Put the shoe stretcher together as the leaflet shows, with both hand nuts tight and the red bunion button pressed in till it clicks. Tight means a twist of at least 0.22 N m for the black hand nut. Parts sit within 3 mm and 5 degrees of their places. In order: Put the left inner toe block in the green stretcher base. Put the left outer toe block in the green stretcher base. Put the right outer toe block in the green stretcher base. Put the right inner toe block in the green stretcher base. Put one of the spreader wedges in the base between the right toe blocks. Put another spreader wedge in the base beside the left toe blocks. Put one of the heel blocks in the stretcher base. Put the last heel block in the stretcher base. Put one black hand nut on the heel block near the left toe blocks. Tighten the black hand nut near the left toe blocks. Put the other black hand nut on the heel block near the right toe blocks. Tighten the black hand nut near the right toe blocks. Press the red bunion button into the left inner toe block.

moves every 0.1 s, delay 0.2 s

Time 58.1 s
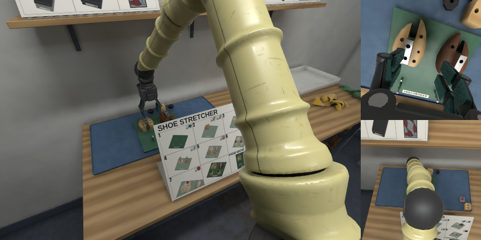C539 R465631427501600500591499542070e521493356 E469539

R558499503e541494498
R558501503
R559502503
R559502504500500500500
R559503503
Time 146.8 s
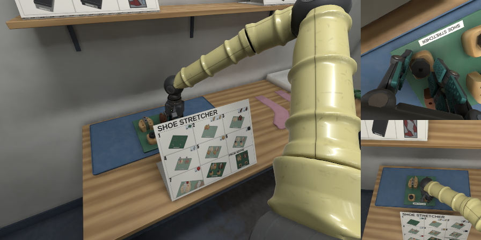C539 R494642408501600500404500528043e583514368 E469539

R500499500500500500460e503502500
R500499500500500499490e501501500
R500499499500501499490
R500499499500517500490
R500499500500539500500
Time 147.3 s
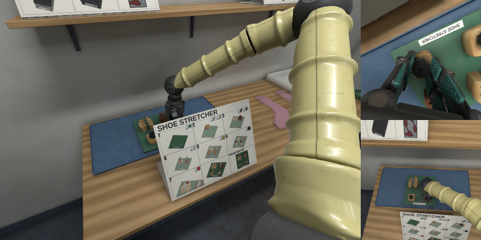C539 R494641408500600500404500528031e584515368 E469539

R500499500500552500500e479480494
R500499500500555499500
R500500500500555499500e473477492
R500499500500556499500
R500499500500557499500e466475489
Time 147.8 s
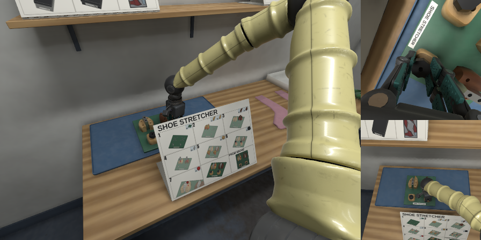C539 R494641409499600500446500584031e576506365 E469539

R500500500500558499500
R500500500500558499500e460477488
R500499500500557499500
R500499500500557499500
R500499500500557499500e457484486
